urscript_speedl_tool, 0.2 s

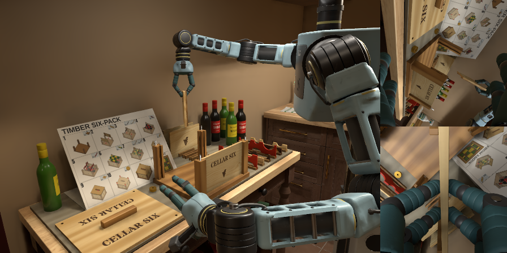R -33 183 1157, -1 99 -14, -100 -2 -5, 1, tips 19 -8 130, 19 9 131, -19 9 131, -19 -8 131. L -25 362 582, -41 32 86, -48 -87 9, 112, tips 19 66 131, 19 -66 131, -19 -66 131, -19 66 131. Base. Camera 533, -1 27 96, 100 3 0

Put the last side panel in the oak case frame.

speedl(in_tool([0.054, 0.017, 0.011, -0.04, -0.13, 0.94]), a=5) # right
rq_move(255) # right
set_thumb([0.000, 0.000, 0.000]) # right
set_index([0.000, 0.000, 0.000]) # right
set_middle([0.000, 0.000, 0.000]) # right
set_ring([0.000, 0.000, 0.000]) # right
speedl(in_tool([0.001, 0.000, -0.001, 0.00, 0.00, 0.00]), a=5) # left
rq_move(0) # left
set_thumb([0.000, 0.000, 0.000]) # left
set_index([0.000, 0.000, 0.000]) # left
set_middle([0.000, 0.000, 0.000]) # left
set_ring([0.000, 0.000, 0.000]) # left
set_base([0.000, 0.000, 0.00])
